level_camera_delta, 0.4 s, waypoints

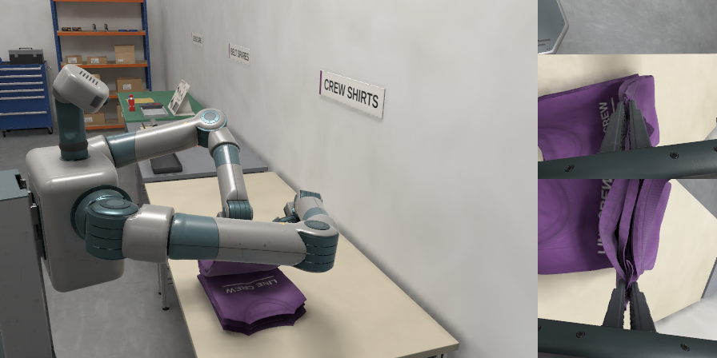R 73 740 1491, -18 78 60, -30 -63 72, 9. L -139 740 1402, -24 78 58, -30 -63 72, 8. Base. Camera 1750, 0 33 94, 100 -1 0

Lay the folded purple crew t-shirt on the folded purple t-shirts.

R501500498501500500496 L501501497501500500499 B500500500
